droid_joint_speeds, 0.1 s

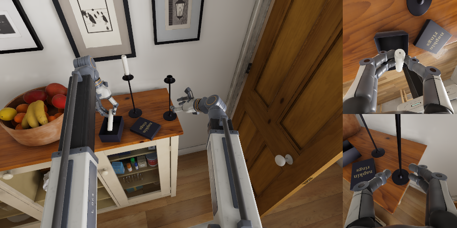R joints 18 89 39 50 -55 24, 666 -205 1049, 73 43 -53, 52 -86 1, 37, tips 0 -28 146, 12 27 147, -12 26 146. L joints -1 98 271 10 -108 73, 690 116 1046, -18 -17 -97, -32 -92 22, 14, tips 0 16 145, 12 -15 146, -12 -15 146. Torso joints 676. Camera 40 -20 1648, 68 -17 -71, -24 -97 0

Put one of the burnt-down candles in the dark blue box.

[0.00, 0.00, -0.001, 0.00, 0.00, 0.00, 0.70, 0.000, 0.000, 0.000, 0.000, 0.000, 0.000, 0.000, 0.000, 0.000, -0.03, -0.17, 0.006, -0.04, 0.07, -0.08, 1.00, 0.000, 0.000, 0.000, 0.000, 0.000, 0.000, 0.000, 0.000, 0.000, 0.000]
